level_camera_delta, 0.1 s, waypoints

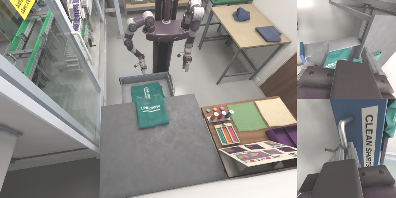R -63 1267 1084, 16 50 -85, 8 -86 -50, 12. L 348 1044 980, -3 87 -50, 8 -50 -86, 85. Base. Camera 1302, -1 85 52, 100 1 0

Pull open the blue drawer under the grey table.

R500500506500502501488 L500500500500500501500 B499501500
